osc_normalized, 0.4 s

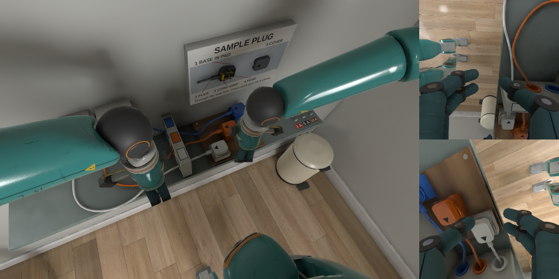R 426 -108 98, 14 -2 -99, -95 27 -14, 40, tips 0 -29 146, 12 28 147, -12 28 147. L 377 138 155, -1 0 -100, 100 5 -1, 30, tips 0 24 146, 12 -23 146, -12 -23 146. Base. Camera 212 94 633, 43 -21 -88, -35 -93 5

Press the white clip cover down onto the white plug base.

[-0.037, -0.222, 0.083, 0.042, 0.037, -0.459, 0.36, 0.000, 0.000, 0.000, 0.000, 0.000, 0.000, 0.000, 0.000, 0.000, 0.000, 0.000, 0.000, 0.000, 0.000, 0.000, 0.52, 0.000, 0.000, 0.000, 0.000, 0.000, 0.000, 0.000, 0.000, 0.000, 0.000, 0.000, 0.000]
